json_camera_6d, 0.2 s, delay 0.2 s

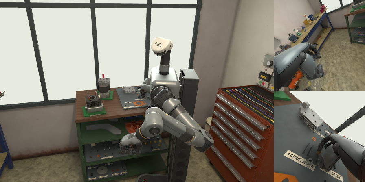R 61 53 2081, 0 90 44, -19 -43 88, 0, tips 17 33 108, 25 56 109, 6 45 67, -13 42 59. L -31 291 956, -2 90 43, 97 12 -22, 10, tips 18 -28 107, 26 -65 109, 6 -44 75, -13 -40 67. Camera 957, 2 -90 -43
{"right": {"position": [0.061, 0.053, 2.081], "rotation": [-0.981, 0.082, -0.175, -0.193, -0.428, 0.883], "gripper": 0.000, "thumb": [0.017, 0.033, 0.108], "index": [0.025, 0.056, 0.109], "middle": [0.006, 0.045, 0.067], "ring": [-0.013, 0.042, 0.059]}, "left": {"position": [-0.031, 0.291, 0.956], "rotation": [0.254, -0.412, 0.875, 0.967, 0.124, -0.222], "gripper": 0.010, "thumb": [0.018, -0.028, 0.107], "index": [0.026, -0.065, 0.109], "middle": [0.006, -0.044, 0.075], "ring": [-0.013, -0.040, 0.067]}}

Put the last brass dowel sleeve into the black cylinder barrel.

{"right": {"position": [0.016, 0.026, 2.042], "rotation": [-0.940, 0.145, -0.310, -0.342, -0.419, 0.841], "gripper": 0.000, "thumb": [0.018, 0.036, 0.107], "index": [0.025, 0.053, 0.108], "middle": [0.006, 0.045, 0.067], "ring": [-0.013, 0.041, 0.059]}, "left": {"position": [-0.031, 0.291, 0.955], "rotation": [0.253, -0.412, 0.876, 0.967, 0.124, -0.221], "gripper": 0.010, "thumb": [0.018, -0.028, 0.108], "index": [0.025, -0.065, 0.109], "middle": [0.006, -0.044, 0.074], "ring": [-0.013, -0.040, 0.067]}}
